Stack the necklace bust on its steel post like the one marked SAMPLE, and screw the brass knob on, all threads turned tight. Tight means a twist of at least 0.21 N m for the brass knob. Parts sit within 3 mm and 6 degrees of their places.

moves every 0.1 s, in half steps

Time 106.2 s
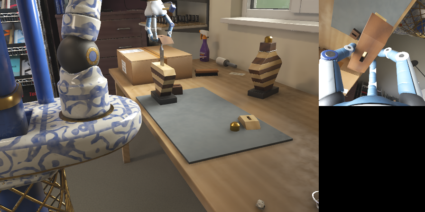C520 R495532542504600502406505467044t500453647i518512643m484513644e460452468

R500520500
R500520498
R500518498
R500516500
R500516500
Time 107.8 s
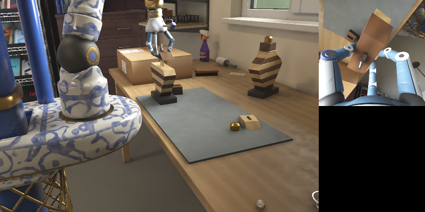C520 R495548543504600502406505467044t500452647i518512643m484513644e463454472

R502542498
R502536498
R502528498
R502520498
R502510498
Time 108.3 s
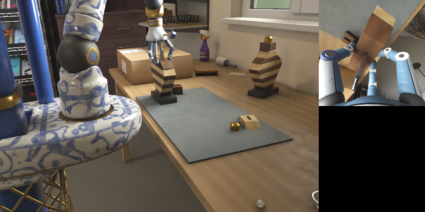C520 R495556543504600502406505467044t500452647i518512643m484513644e464456475

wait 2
R502500498t500517497i498495499m504492498
Rt500506499i500497499m500496499
Rt500499500i501500500m499500500
Rt500498500i502500500m499500500
Rt500498500i503500500m498500500
Rt500498500i503501500m498501500
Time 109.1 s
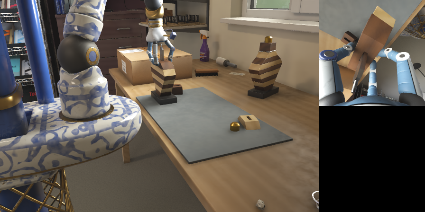C520 R495557542504600502406505467048t500450647i519514644m483514645e464456475

Rt500495500i508503501m492503500
Rt500490500i522510502m478509501
Rt500493500i521510503m476511502
Rt500497500i516508502m482508502
Rt500502500
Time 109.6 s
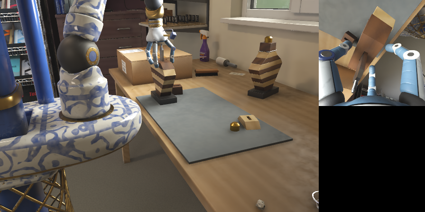C520 R496556542505600502406505467085t500441647i540523647m460524647e464456475

Rt500504500i503501500m497501500
Rt500505500
Rt500505500
Rt500504500m499500500
Rt500504500
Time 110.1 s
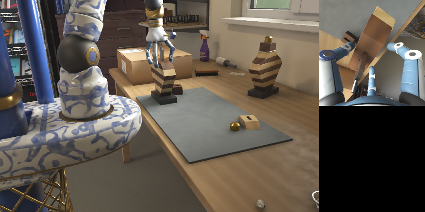C520 R495556542505600502406505467085t500447647i543524647m457525647e464456475

R500496498
R500482498
R500464492
R505456464498504500500
R512458428498510500500
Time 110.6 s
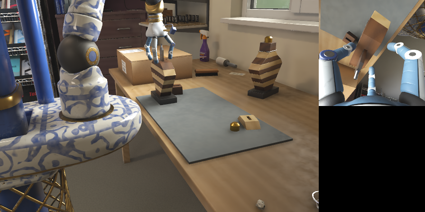C520 R496550539505600502405505468083t500450647i543524647m457525647e463453471

R524472399500528502500
R537488384498546502500
R556510388498558502500
R575528399498564502500
R588542412499566504500
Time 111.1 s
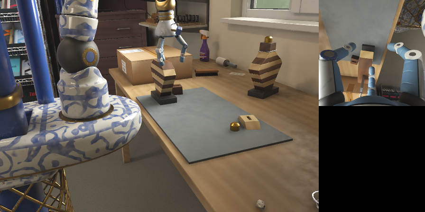C520 R508549511503600501401503510083t500450647i543524647m457525647e461448456

R596548421499566504500e542514518
R599552426498566502500e550522526
R600552432500566500500
R603554434500566500500
R603554434500566500500
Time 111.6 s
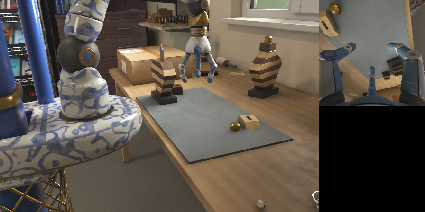C520 R535563492499600500425499566083t500450647i543524647m457525647e476454462

R603556434502566500500
R601554436502564500500
R601554434502564500500
R601554436502562500500
R596552439502550498500
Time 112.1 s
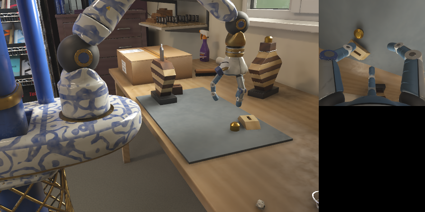C520 R563578474498600502475497597083t500450647i543524647m457525647e498469464

R583546448502534498500e562562493
R562534463502520498500
R540522477
R518510490
R505502497
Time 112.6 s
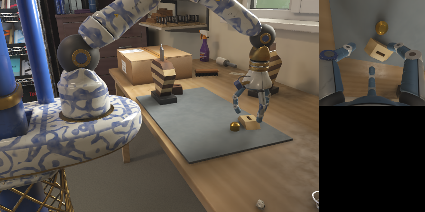C520 R577586465499600503492497600083t500450647i543524647m457525647e509481461

hold
hold
hold
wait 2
R498514502t500505500i496498500m504498500
R496530503
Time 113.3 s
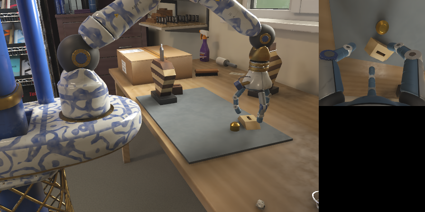C520 R577587465500600503492497600082t500451647i542524647m457525647e509481462

R498538500t500505500i496498500m504498500
R500538500t500501500i499499500m501499500
R500532500t500506499i493496499m507496499
R500522500t500502500i498499500m502499500
R498510498t500505499i495497499m506497499
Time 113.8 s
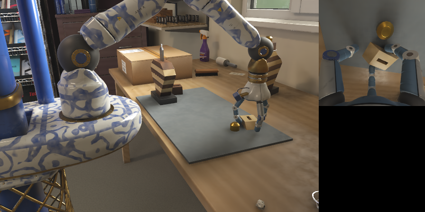C520 R577596465500600503492497600068t500458646i536521646m464521646e512485462

R500502498t500499500i502501500m499501500
hold
R500500500
Rt500503500i498499500m502498500
Rt500509500i492496500m508495500
Rt500512500i490494500m510494500
